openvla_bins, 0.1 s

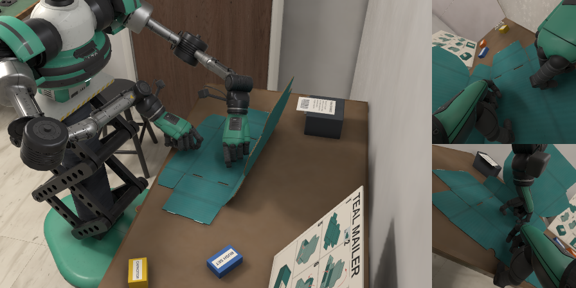R -94 16 1346, 12 80 59, 94 11 -33, 29, tips 16 16 107, 16 77 108, 6 43 75, -10 40 66, -21 39 60. L 42 45 1314, 2 78 62, 12 -62 78, 32, tips 15 -14 108, 16 -79 109, 6 -43 74, -10 -41 66, -21 -39 60. Base. Camera 861, -2 -78 -63

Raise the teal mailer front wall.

129 130 130 129 127 129 75 128 128 128 128 128 128 128 128 128 128 128 128 128 128 128 128 128 128 128 128 128 96 128 128 128 128 128 128 128 128 128 128 128 128 128 128 128 128 128 128
